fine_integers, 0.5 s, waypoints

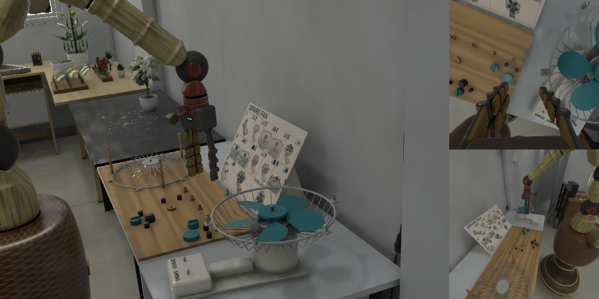R 540 -63 958, 1 -1 -100, 42 -91 1, 61. Base. Camera 207 -1337 1476, 28 90 -33, 94 -32 -8
53953,-6314,95763,30605,6708,171,6055,0,0,0

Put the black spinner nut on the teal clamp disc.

46783,6709,92763,31333,2514,46,5297,17,-50,0
